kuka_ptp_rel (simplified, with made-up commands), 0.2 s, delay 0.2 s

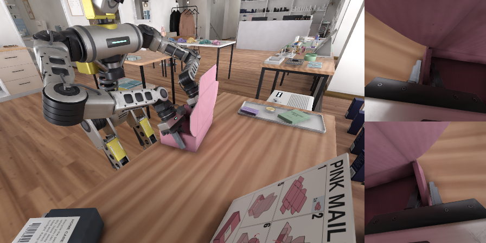R joints 71 30 -101 109 -144 74 -91, 455 -73 812, 50 2 -87, 5 -100 0, 22. L joints 52 46 -80 117 -151 78 -103, 443 161 812, 50 2 -87, 4 -100 0, 22. Torso joints 405. Base. Camera 726 -516 1231, -45 72 -52, 86 51 -3

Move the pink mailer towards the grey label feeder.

R: PTP_REL {A1 0.08, A2 0.83, A3 -0.60, A4 0.95, A5 -0.45, A6 -1.20, A7 -1.25}
L: PTP_REL {A1 -1.03, A2 -0.12, A3 -0.21, A4 2.11, A5 -1.60, A6 2.62, A7 3.23}
